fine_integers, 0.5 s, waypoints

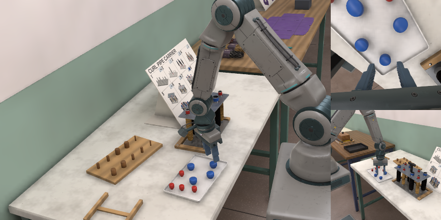R 411 -154 58, -10 -10 -99, 73 -69 0, 43. Base. Camera 62 1058 906, 35 -82 -46, -94 -34 -10
41137,-15387,5760,28277,12175,-1995,4301,0,0,0

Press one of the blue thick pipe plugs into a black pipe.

40935,-15397,2796,28283,12162,-2012,4301,8,0,9
